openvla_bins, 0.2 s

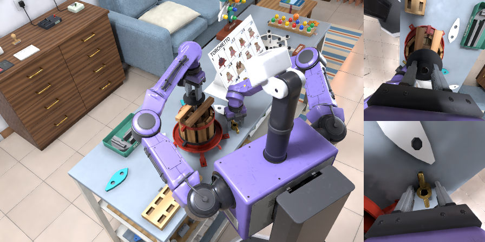R 256 24 1578, 9 68 73, 96 -25 11, 52. L 49 -108 1331, 10 68 73, -80 -38 47, 38. Base. Camera 1206, -10 -68 -73

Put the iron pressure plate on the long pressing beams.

128 128 128 128 128 128 141 129 136 137 128 128 128 0 128 128 128
